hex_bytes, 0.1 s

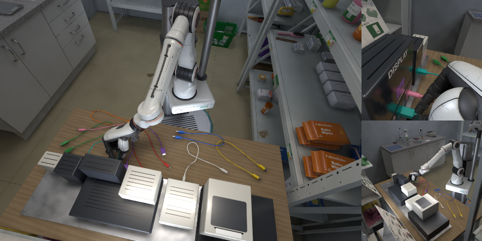R -244 764 306, -11 88 -46, -97 0 23, 0, tips 20 55 176, 23 76 179, 9 62 91, -14 58 81, -31 59 74. Base. Camera 810, 5 82 57, 100 -5 0

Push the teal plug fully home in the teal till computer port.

8087FB7FF7FB7F681AFFF800800800800800800800800800800800800800800800800800800
